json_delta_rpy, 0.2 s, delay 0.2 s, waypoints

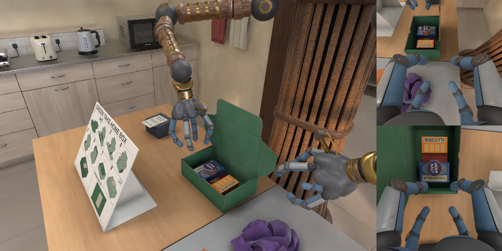R 581 -154 936, 3 28 -96, 67 -72 -19, 84, tips 0 -52 179, 51 0 179, 0 52 179, -52 0 179. L 506 236 962, -3 -74 -67, -74 -43 51, 84, tips 0 52 179, 52 0 179, 0 -52 179, -52 0 179. Base. Camera 1117 470 1487, -55 -67 -50, -77 64 -1

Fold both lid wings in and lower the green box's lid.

{"right": {"position": {"x": -21.6, "y": -86.8, "z": 12.2}, "rotation": {"roll": 18.5, "pitch": -1.6, "yaw": 0.1}, "thumb": {"thumb_x": 0.0, "thumb_y": -0.4, "thumb_z": -0.1}, "index": {"index_x": 0.1, "index_y": 0.0, "index_z": -0.1}, "middle": {"middle_x": 0.0, "middle_y": 0.1, "middle_z": -0.1}, "ring": {"ring_x": -0.1, "ring_y": 0.0, "ring_z": -0.1}}, "left": {"position": {"x": -50.0, "y": -13.1, "z": -8.1}, "rotation": {"roll": -17.7, "pitch": -0.4, "yaw": -0.8}, "thumb": {"thumb_x": 0.0, "thumb_y": -0.4, "thumb_z": -0.1}, "index": {"index_x": -0.3, "index_y": 0.0, "index_z": -0.1}, "middle": {"middle_x": 0.0, "middle_y": 0.1, "middle_z": 0.1}, "ring": {"ring_x": 0.3, "ring_y": 0.0, "ring_z": -0.1}}, "base": {"forward": 0.2, "left": 0.0, "turn_left": 0.0}}
